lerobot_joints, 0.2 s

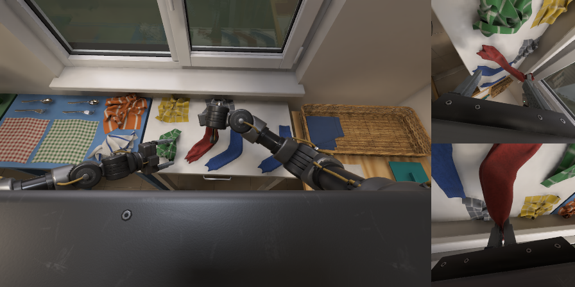R joints 32 5 -57 89 -23 -75 68, 555 26 952, 56 15 -82, -25 97 1, 6. L joints 18 57 -72 115 -1 -15 -15, 394 188 938, 49 -66 -57, 73 -4 68, 89. Torso joints 929. Base. Head 0 64. Camera 112 0 1603, 43 0 -90, 0 -100 0
{"right_j1.pos": 32.3, "right_j2.pos": 5.5, "right_j3.pos": -57.0, "right_j4.pos": 88.5, "right_j5.pos": -23.2, "right_j6.pos": -74.5, "right_j7.pos": 68.2, "right_grip.pos": 5, "left_j1.pos": 18.0, "left_j2.pos": 57.3, "left_j3.pos": -72.0, "left_j4.pos": 115.2, "left_j5.pos": -0.6, "left_j6.pos": -15.0, "left_j7.pos": -14.8, "left_grip.pos": 81, "t1.pos": 929.2, "forward.pos": 0.0, "left.pos": 0.0, "turn_left.pos": 0.0, "pan.pos": 0.1, "tilt.pos": 64.2}

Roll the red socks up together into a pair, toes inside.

{"right_j1.pos": 32.6, "right_j2.pos": 7.1, "right_j3.pos": -58.7, "right_j4.pos": 93.3, "right_j5.pos": -22.5, "right_j6.pos": -75.5, "right_j7.pos": 68.0, "right_grip.pos": 4, "left_j1.pos": 17.2, "left_j2.pos": 57.7, "left_j3.pos": -72.1, "left_j4.pos": 114.7, "left_j5.pos": 2.4, "left_j6.pos": -11.4, "left_j7.pos": -24.3, "left_grip.pos": 81, "t1.pos": 929.2, "forward.pos": 0.0, "left.pos": 0.0, "turn_left.pos": 0.0, "pan.pos": 0.0, "tilt.pos": 64.2}
